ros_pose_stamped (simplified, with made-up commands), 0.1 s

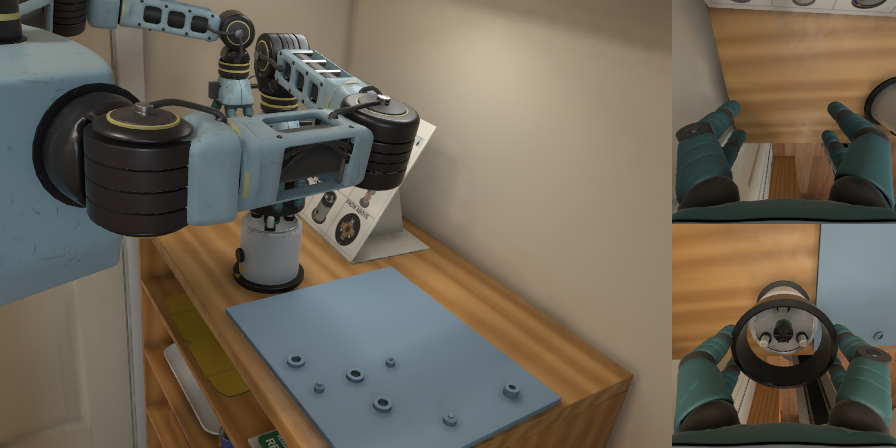R 468 -9 170, 0 -1 -100, -34 -94 1, 94, tips 19 -54 131, 19 56 132, -19 55 132, -19 -55 132. L 584 234 160, 0 0 -100, -31 -95 1, 91, tips 18 53 131, 19 -54 131, -19 -53 131, -19 53 131. Base. Camera -208 -672 577, 71 55 -44, 65 -75 10
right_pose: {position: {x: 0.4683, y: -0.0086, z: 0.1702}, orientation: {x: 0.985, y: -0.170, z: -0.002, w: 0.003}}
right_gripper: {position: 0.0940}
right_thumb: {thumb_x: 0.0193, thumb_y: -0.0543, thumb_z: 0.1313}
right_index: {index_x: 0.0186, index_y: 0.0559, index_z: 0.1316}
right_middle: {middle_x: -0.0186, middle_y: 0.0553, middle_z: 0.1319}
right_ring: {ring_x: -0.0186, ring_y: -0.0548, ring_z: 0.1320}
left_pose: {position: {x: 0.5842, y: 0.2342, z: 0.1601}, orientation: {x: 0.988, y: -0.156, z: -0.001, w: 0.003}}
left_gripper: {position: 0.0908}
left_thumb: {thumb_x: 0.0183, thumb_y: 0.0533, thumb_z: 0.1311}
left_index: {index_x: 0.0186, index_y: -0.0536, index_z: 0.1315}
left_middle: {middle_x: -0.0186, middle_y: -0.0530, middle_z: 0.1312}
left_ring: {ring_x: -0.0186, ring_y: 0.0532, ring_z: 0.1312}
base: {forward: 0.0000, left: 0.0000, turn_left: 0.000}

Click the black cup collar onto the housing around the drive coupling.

right_pose: {position: {x: 0.4682, y: -0.0078, z: 0.1601}, orientation: {x: 0.985, y: -0.170, z: -0.002, w: 0.003}}
right_gripper: {position: 0.0791}
right_thumb: {thumb_x: 0.0187, thumb_y: -0.0196, thumb_z: 0.1303}
right_index: {index_x: 0.0186, index_y: 0.0022, index_z: 0.1246}
right_middle: {middle_x: -0.0176, middle_y: 0.0023, middle_z: 0.1249}
right_ring: {ring_x: -0.0186, ring_y: -0.0019, ring_z: 0.1248}
left_pose: {position: {x: 0.5843, y: 0.2344, z: 0.1601}, orientation: {x: 0.988, y: -0.156, z: -0.001, w: 0.003}}
left_gripper: {position: 0.0909}
left_index: {index_x: 0.0186, index_y: -0.0536, index_z: 0.1314}
left_middle: {middle_x: -0.0186, middle_y: -0.0527, middle_z: 0.1316}
left_ring: {ring_x: -0.0186, ring_y: 0.0529, ring_z: 0.1315}
base: {forward: 0.0001, left: 0.0000, turn_left: 0.000}
